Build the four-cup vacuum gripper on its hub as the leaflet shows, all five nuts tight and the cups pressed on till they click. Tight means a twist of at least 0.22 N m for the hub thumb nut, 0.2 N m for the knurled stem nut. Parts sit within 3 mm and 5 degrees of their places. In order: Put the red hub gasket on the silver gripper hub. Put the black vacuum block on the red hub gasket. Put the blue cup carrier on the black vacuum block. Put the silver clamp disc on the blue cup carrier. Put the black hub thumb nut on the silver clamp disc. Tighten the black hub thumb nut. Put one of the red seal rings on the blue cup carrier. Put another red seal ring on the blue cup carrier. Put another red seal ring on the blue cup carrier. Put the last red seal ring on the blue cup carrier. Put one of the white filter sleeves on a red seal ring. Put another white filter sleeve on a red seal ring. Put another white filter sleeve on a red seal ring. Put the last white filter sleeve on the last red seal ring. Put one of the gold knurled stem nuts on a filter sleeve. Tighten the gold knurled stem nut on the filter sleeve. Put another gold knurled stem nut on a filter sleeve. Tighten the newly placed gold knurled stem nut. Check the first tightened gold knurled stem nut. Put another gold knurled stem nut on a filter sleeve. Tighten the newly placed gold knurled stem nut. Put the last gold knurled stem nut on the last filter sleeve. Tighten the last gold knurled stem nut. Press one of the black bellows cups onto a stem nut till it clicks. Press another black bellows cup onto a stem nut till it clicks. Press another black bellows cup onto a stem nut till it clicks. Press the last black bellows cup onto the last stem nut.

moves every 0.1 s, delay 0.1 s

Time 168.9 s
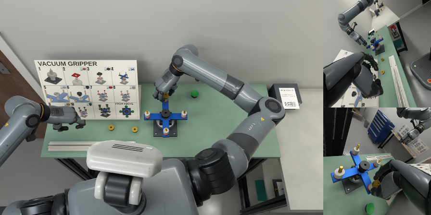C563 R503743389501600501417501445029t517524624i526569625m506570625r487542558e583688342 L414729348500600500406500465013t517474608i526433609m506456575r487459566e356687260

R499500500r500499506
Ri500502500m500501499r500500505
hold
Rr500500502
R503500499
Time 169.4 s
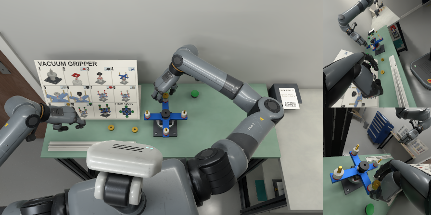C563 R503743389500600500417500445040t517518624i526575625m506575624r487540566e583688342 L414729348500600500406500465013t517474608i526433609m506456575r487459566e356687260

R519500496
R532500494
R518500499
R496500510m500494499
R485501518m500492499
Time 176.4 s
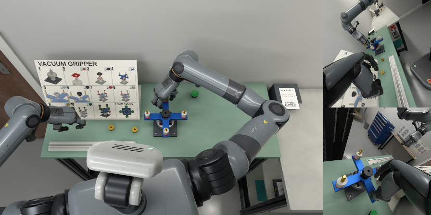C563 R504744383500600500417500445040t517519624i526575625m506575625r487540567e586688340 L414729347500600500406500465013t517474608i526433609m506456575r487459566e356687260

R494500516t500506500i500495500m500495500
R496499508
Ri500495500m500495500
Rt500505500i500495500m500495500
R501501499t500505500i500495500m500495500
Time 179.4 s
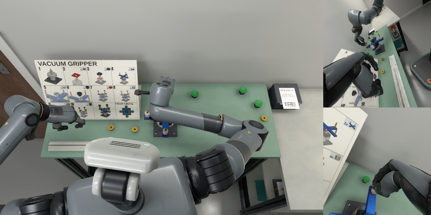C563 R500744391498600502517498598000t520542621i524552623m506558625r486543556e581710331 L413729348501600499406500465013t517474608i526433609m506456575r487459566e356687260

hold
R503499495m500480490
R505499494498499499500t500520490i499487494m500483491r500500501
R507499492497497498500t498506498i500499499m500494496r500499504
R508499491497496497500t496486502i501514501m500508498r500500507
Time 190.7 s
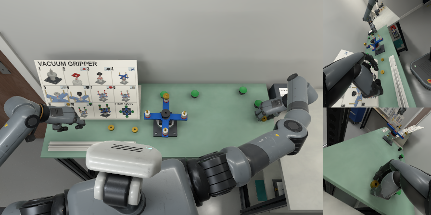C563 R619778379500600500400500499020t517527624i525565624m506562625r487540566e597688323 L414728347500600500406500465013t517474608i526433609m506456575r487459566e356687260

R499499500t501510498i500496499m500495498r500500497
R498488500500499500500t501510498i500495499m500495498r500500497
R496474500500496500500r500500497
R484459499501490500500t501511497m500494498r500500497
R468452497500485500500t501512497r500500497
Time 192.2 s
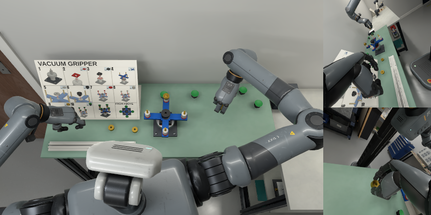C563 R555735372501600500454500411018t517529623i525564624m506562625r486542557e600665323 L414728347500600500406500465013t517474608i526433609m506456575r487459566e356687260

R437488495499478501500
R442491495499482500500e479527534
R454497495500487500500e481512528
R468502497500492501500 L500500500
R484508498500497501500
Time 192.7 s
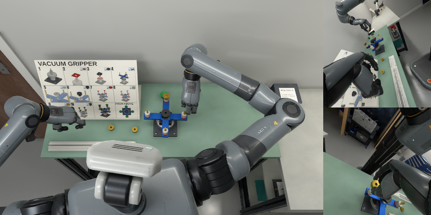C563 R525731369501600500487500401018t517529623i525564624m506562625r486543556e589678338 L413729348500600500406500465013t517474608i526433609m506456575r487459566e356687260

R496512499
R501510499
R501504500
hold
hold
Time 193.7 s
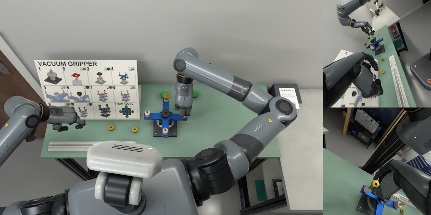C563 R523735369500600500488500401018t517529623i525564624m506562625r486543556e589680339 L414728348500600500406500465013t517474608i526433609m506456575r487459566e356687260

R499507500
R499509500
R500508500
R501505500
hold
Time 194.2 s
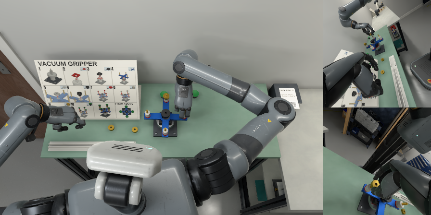C563 R523738369500600500488500401018t517529623i525564624m506562625r486543556e588682339 L414728348500600500406500465013t517474608i526433609m506456575r487459566e356687260

hold
hold
R500505500
R500510500
R500510500
R500507500t501509498i500496499m500495498
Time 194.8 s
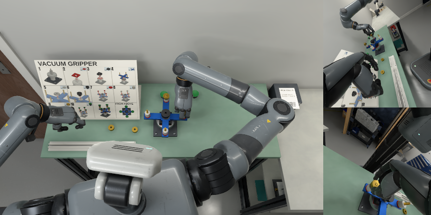C563 R523741369500600500488500401018t517529623i525564624m506562625r486543556e588684339 L414728348500600500406500465013t517474608i526433609m506456575r487459566e356687260

Rt500503499i500499499m500498499
Rt500499500i500501500m500501500
Rt500499500i500501500m500502500
R500502500t500499500i500502500m500502500
R501502500t500498500i500503500m500503500
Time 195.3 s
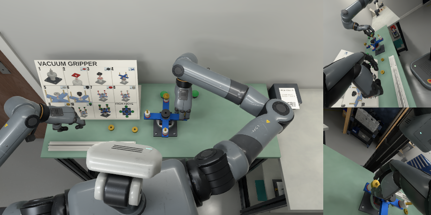C563 R523742369500600500488500401022t517527624i525566624m506564625r486543556e588684339 L414728347500600500406500465013t517474608i526433609m506456575r487459566e356687260

Rt500494500i501506500m500507500r500499502
R501500499t500491500i501509501m500513500r500499505
R501501499t500493500i501506501m500510500r500498506
R501501499m500505500r500498506
Rt500499500r500499505
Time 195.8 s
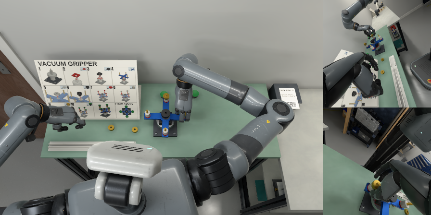C563 R523743369500600500488500401040t516519624i526575625m506576625r487541562e588684338 L414728347500600500406500465013t517474608i526433609m506456575r487459566e356687260

Rm500499500r500500504
hold
R503499502
R515499512
R525500520
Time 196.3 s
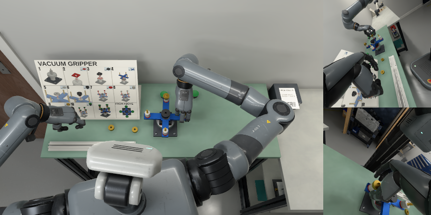C563 R524743370500600500488500401040t516518624i526575625m506575625r487540566e589684338 L414728347500600500406500465013t517474608i526433609m506456575r487459566e356687260

R511500513
R490500503m500494499
R476500500m500493499
R471500504m500492498
R472500510m500490498e483503517 L497501501
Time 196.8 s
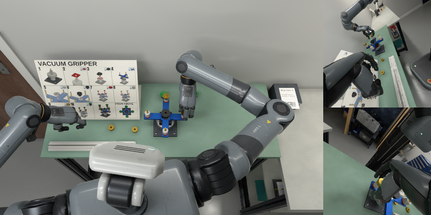C563 R524743373500600500489500401044t516518624i526576625m506581626r487540566e586686341 L414728347500600500406500465013t517474608i526433609m506456575r487459566e356687260

R476500510m500492498e485497516 L498501501
R485500488i499491499m500499500e499493503
R498501464i499492499m500503501e516491486
R524500465i500498499e526483475 L502499499
R544499484i500501500e527475473
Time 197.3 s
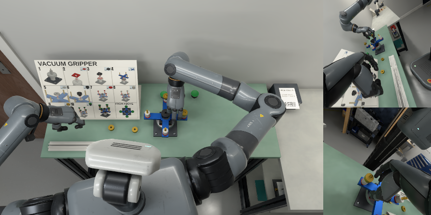C563 R517744367500600500489500401039t516518624i526574625m506574624r487540566e588682339 L413729348500600500406500465013t517474608i526433609m506456575r487459566e356687260

R539500515
R522500536t505508500
R499500528t502503500 L500500502
R482501508t500501500
R473500500
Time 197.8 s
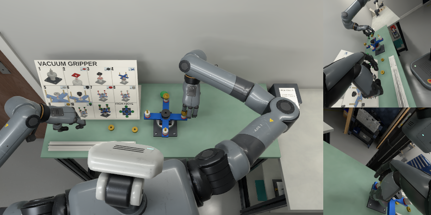C563 R530744374500600499489499401042t517519624i526575625m506579625r487540566e589681339 L414728348500600500406500465013t517474608i526433609m506456575r487459566e356687260

R470500503m500493499 L497500498
R472501510m500491498
R476501511
R485501489i499492499m500499500
R498500464i499492500m500501501
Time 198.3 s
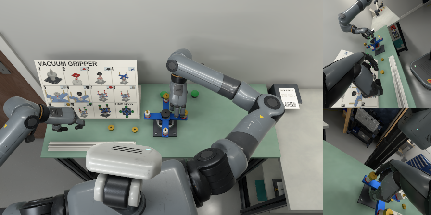C563 R516744375500600500489500401040t517519624i526577625m506573624r487540566e583685344 L413729347500600500406500465013t517474608i526433609m506456575r487459566e356687259

R524499464i500498500m500502501 L502499498
R544499484i500501500
R539500515e510486490
R523500536t506508500e494499508
R500500529t502503500
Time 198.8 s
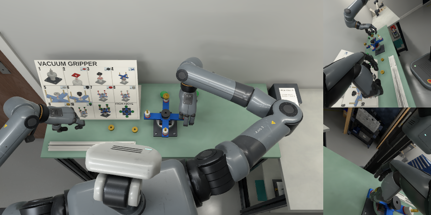C563 R530743369500600500488500401041t516517624i526575624m506575625r487540566e590679337 L414728347500600500406500465013t517474608i526433609m506456575r487459566e356687260

R482501508t501501500
R473500499
R470500503m500494499
R472500510m500492498 L497501501
R475501511m500494499
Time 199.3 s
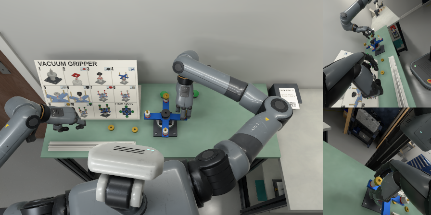C563 R521743373500600500489500401043t517519624i527580625m506577625r487540566e584684343 L414728347500600500406500465013t517474608i526433609m506456575r487459566e356687260

R485501489t499499500i499492500m500499500
R498500464500500500500i499493500
R524499464i500498500m500502500 L502499498
R544499484i500501500
R540500515t502502500
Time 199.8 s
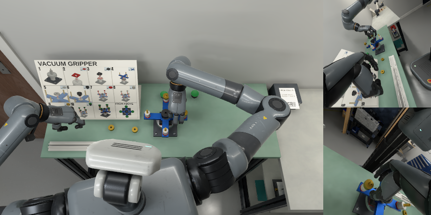C563 R522743365500600501489501401046t512512624i526574625m506575624r487540566e591680336 L413729347500600500406500465013t517474608i526433609m506456575r487459566e356687259

R523501536t505509500i500501500
R499501529t502503500
R482500508e489506512
R473499499
R470499503m500494500
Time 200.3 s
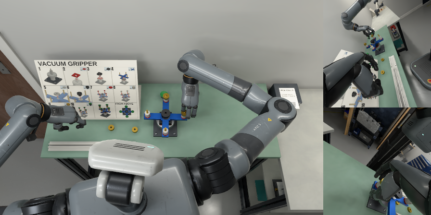C563 R527744373500600499489499401043t517519624i526575625m506581625r487540566e587682340 L414728348500600500406500465013t517474608i526433609m506456575r487459566e356687260

R472500510m500492499 L497501500
R476501511t499500500m500494500
R485501489i499492500m500499500 L500500502
R498501464i499492499m500501500
R524499465i500498500 L502499499
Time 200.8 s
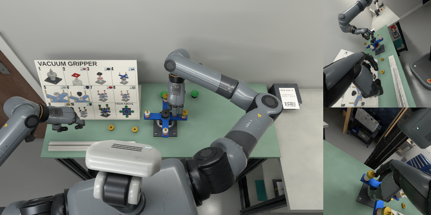C563 R515744371500600499489499401039t517519624i526575625m506573625r487540566e585685342 L413729348500600500406500465013t517474608i526433609m506456575r487459566e356687259

R543498484i500501500
R539500515t503501500
R523501536t506508500
R500500528t502503500
R482500508t500501500e490506511
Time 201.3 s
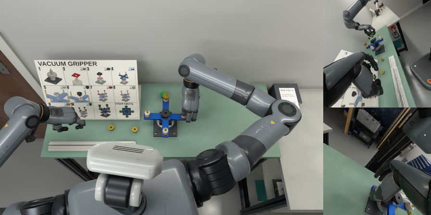C563 R530744374500600500489500401040t517518624i526575625m506575625r487540566e589681338 L414728347500600500406500465013t517474608i526433609m506456575r487459566e356687260

R473500499e489505512
R470500503
R472500511m500492499 L497501500
R476500511
R485501488i499492499m500499500
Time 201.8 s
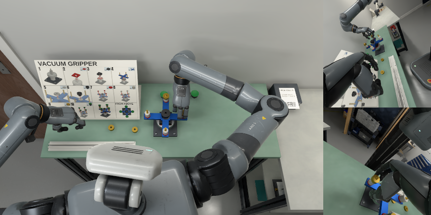C563 R518744375500600499489499401043t517519624i527582625m506574625r487540566e582685345 L413728347500600500406500465013t517474608i526433609m506456575r487459566e356687259

R498501464i499492499m500501500 L501499501
R524499465i500498500 L502498499
R543498481i500501500
R533500493
R514501497t506510500
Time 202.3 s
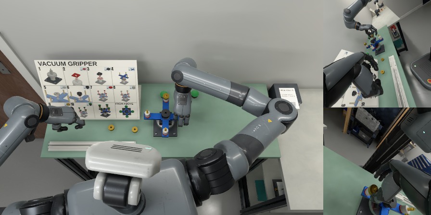C563 R526744364500600500489500401045t514513624i526574625m506575625r487540566e592678334 L413728347500600500406500465013t517474608i526433609m506456575r487459566e356687260

Rt502504500
Rt500501500
hold
hold
R501500507
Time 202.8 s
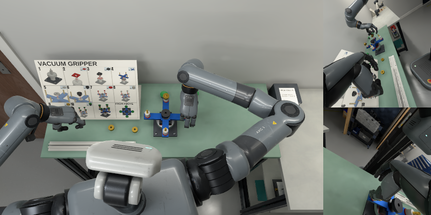C563 R528744364500600500489500401039t517519624i526575624m506575625r487540566e593678334 L413728348500600500406500465013t517474608i526433609m506456575r487459566e356687260

R499500514
R490500514
R483500509 L499501500
R486500504500497500500
R495500501500494500500
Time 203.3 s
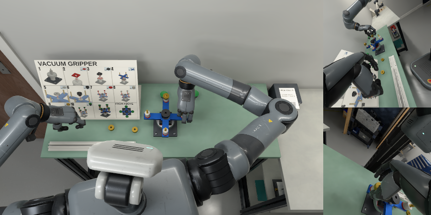C563 R523744369500600499489499401040t517519624i526575624m506575625r487540566e588683339 L413729348500600500406500465013t517474608i526433609m506456575r487459566e356687260

R500499500501492500500
R501500500501492500500
R501500500500493500500
R500500500500493500500
R500500500500495500500
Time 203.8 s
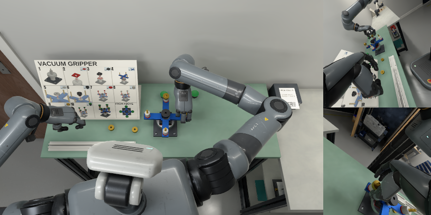C563 R523744369500600500503500400040t517519624i526575624m506575625r487540566e586684341 L414728347500600500406500465013t517474608i526433609m506456575r487459566e356687260

R500500499
hold
hold
Rt500503500i500498500m500497500e500493502
R500499500t500505500i500496500m500495500
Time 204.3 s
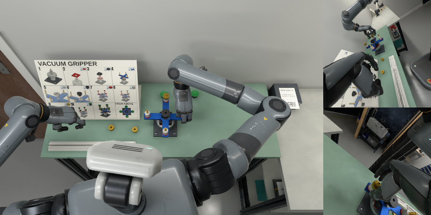C563 R523744369500600500506500400040t517519624i526575624m506575625r487540566e586683341 L414728347500600500406500465013t517474608i526433609m506456575r487459566e356687260

Rt500505500i500496500m500495500e500492502
R499500500t500505500i500496500m500495500
Rt500505500i500496500m500495500
Rt500505500i500496500m500495500
Rt500500499i500496500m500495500
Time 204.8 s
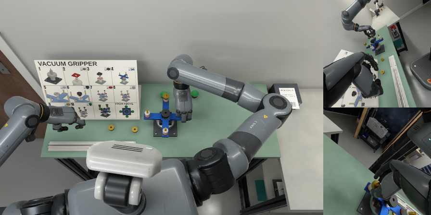C563 R523744369500600500506500400026t517526624i526569624m506567625r487540566e586681342 L414728347500600500406500465013t517474608i526433609m506456575r487459566e356687260

R500500499500503500500i500496500m500495500
R500500499500515500500t500499500i500496500m500495500
R500500499500529500500i500496500m500499500
R501500499500535500500i500496500
R501500499500537500500i500496500m500501499
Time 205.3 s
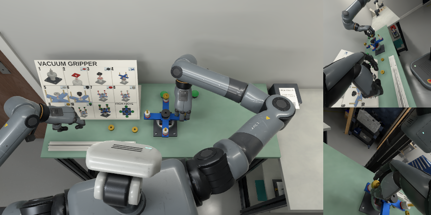C563 R523744369500600500477500403022t517524624i525563624m506563625r487540566e591678337 L413729347500600500406500465013t517474608i526433609m506456575r487459566e356687260

R500500500500537501500i500498500
R500500500500537501500t501516496i500495498m500493497r500500499
R499499499501536501500t503528491i499489496m500487495r500500497
R499499500501536501500t504535486i499485494m500482493
R498499500500536501500m500483492r500500497
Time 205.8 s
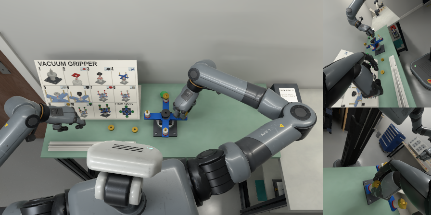C563 R523744368500600500421500439017t516528623i525560624m506562624r487541565e599667325 L414729347500600500406500465013t517474608i526433609m506456575r487459566e356687260

R498499500500536500500i499485494m500482491r500500497
R498499500501536500500
R498499501501537500500t508533486i499487495m500481491r500500497
R499499502501536500500
R500500502501534501500i499488495r500501497
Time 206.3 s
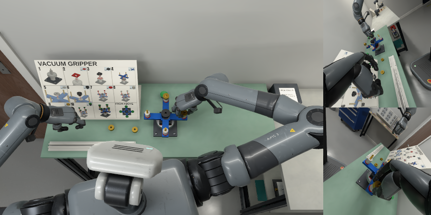C563 R522744368501600499400501503016t513528623i525558624m506563625r487541560e600650315 L414728347500600500406500465013t517474608i526433609m506456575r487459566e356687260

R500499501501522501500
R500499501500509501500
R501500501500500500500t510533486m500480490r500501498
hold
R500500501
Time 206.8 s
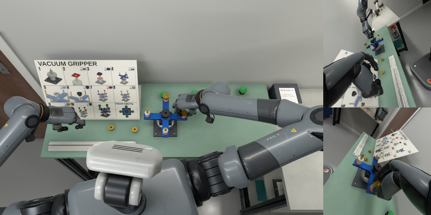C563 R522744368500600500404500526016t514529623i524558623m506563625r487542557e599645313 L414728347500600500406500465013t517474608i526433609m506456575r487459566e356687260

hold
hold
R501500501t509532488i499489496m500481491r500501500
R501499501500499500500t504516496i500495498m500490496
R502498502500497500500t499500500i500500499m500499500r500499500
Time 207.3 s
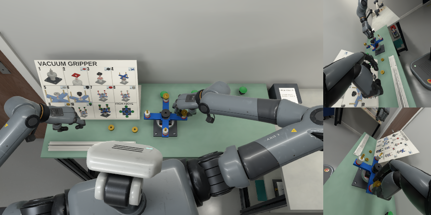C563 R522744368500600500403500526016t515528623i525558624m506563625r486543556e599646313 L414728347500600500406500465013t517474608i526433609m506456575r487459566e356687260

R502499502499497500500t500499500i500501500m500501500r500499500
R502499502500498500500t500499500i500501500m500501500
R501500501500499500500t500499499i500501500m500502499
R501500501t500497500i500502500m500503500
Rt501492500i501511500m500509499r500499504
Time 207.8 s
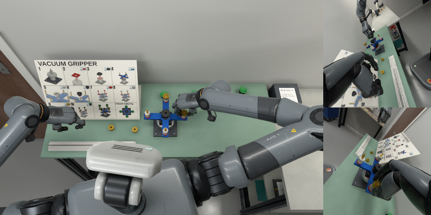C563 R522744368500600500402500522022t514526623i525561624m506566625r487542556e599646314 L414728347500600500406500465013t517474608i526433609m506456575r487459566e356687260

Rt502494500i501513500m500507499r500499505
Rt502497500i501512500m500504499r500499505
Ri500504500r500499506
Ri500499501m500499501r500499505
Rr500500504
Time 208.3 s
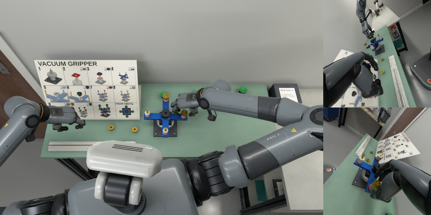C563 R523744369500600500402500522037t516520623i526574624m506573624r487540564e599646314 L414729347500600500406500465013t517474608i526433609m506456575r487459566e356687260

R500498500t500498500i500501500m500502500
R500489499i500502500
R499478500m500502500
R497475502500497500500
R493478506500493500500
